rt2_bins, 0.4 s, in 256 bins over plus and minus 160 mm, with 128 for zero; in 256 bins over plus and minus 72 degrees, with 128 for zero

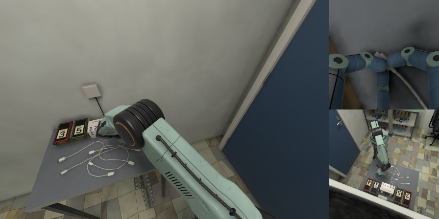R 547 217 7, 25 -44 -86, -41 75 -51, 6, tips 0 -5 130, 13 5 132, -13 5 132. Base. Camera 50 184 713, 68 -23 -70, -32 -95 0

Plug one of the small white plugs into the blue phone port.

0 128 128 138 128 128 128 255 128 129 127 126 128 127 130 127 127 128 128 128
